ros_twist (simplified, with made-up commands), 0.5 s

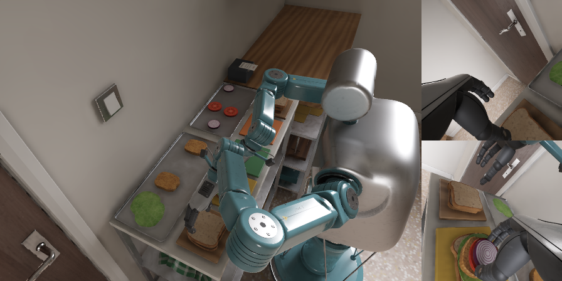R 421 180 65, 0 0 -100, 76 65 0, 51, tips 15 12 124, 21 78 125, 4 78 125. L 435 384 126, 3 16 -99, -15 -98 -17, 69, tips 15 -5 125, 21 -89 125, 4 -89 125. Base. Camera 198 718 864, 34 -62 -71, -90 -44 -4

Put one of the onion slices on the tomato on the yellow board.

right_twist: {linear: {x: 0.001, y: -0.002, z: 0.013}, angular: {x: 0.00, y: 0.00, z: 0.00}}
right_gripper: {position: 0.053}
right_thumb: {thumb_x: -0.001, thumb_y: -0.014, thumb_z: 0.000}
right_index: {index_x: 0.000, index_y: 0.009, index_z: 0.001}
right_middle: {middle_x: 0.000, middle_y: 0.008, middle_z: 0.002}
left_twist: {linear: {x: 0.000, y: 0.000, z: 0.000}, angular: {x: 0.00, y: 0.00, z: 0.00}}
left_gripper: {position: 0.069}
left_thumb: {thumb_x: 0.000, thumb_y: 0.000, thumb_z: 0.000}
left_index: {index_x: 0.000, index_y: 0.000, index_z: 0.000}
left_middle: {middle_x: 0.000, middle_y: 0.000, middle_z: 0.000}
cmd_vel: {linear: {x: 0.000, y: 0.000}, angular: {z: 0.000}}
